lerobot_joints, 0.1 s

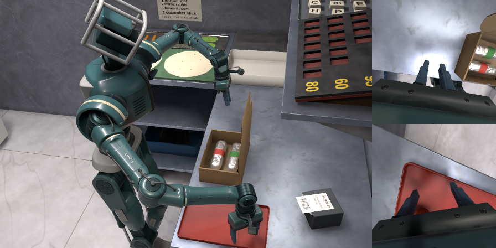R joints 67 39 -75 60 -106 81 -105, 570 -333 914, 1 -1 -100, -82 -57 0, 74. L joints 73 75 -79 122 79 -76 47, 409 304 1026, 20 -9 -98, 0 -100 9, 24. Torso joints 491. Base. Camera 651 -1216 2128, -22 75 -62, 97 24 -6
{"right_j1.pos": 66.8, "right_j2.pos": 39.4, "right_j3.pos": -74.7, "right_j4.pos": 60.0, "right_j5.pos": -106.2, "right_j6.pos": 81.1, "right_j7.pos": -105.5, "right_grip.pos": 67, "left_j1.pos": 73.2, "left_j2.pos": 75.2, "left_j3.pos": -78.7, "left_j4.pos": 121.6, "left_j5.pos": 78.7, "left_j6.pos": -76.4, "left_j7.pos": 47.1, "left_grip.pos": 22, "t1.pos": 491.4, "forward.pos": 0.0, "left.pos": 0.0, "turn_left.pos": 0.0}

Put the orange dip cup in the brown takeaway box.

{"right_j1.pos": 68.6, "right_j2.pos": 40.3, "right_j3.pos": -74.4, "right_j4.pos": 62.5, "right_j5.pos": -105.7, "right_j6.pos": 83.6, "right_j7.pos": -105.1, "right_grip.pos": 67, "left_j1.pos": 73.1, "left_j2.pos": 75.3, "left_j3.pos": -78.7, "left_j4.pos": 121.7, "left_j5.pos": 78.7, "left_j6.pos": -76.4, "left_j7.pos": 47.1, "left_grip.pos": 22, "t1.pos": 491.5, "forward.pos": -0.1, "left.pos": 0.2, "turn_left.pos": 0.0}
